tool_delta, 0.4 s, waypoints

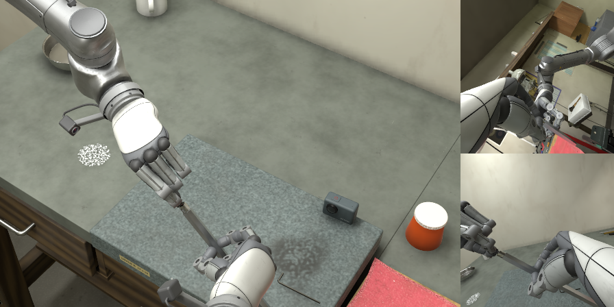R -6 806 579, -39 59 70, 77 -21 61, 0, tips 18 41 123, 19 62 124, 7 49 67, -11 46 60. L -57 744 613, 58 72 -37, -16 55 82, 0, tips 19 -44 122, 19 -60 124, 7 -49 67, -11 -46 60. Camera 1092, 1 73 69, 100 -2 0

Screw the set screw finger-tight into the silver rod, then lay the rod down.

R501500500500501499500t497530482i505474482m500500500r500500500 L500500500500500508501t500491496i501507497m500501500r500501500
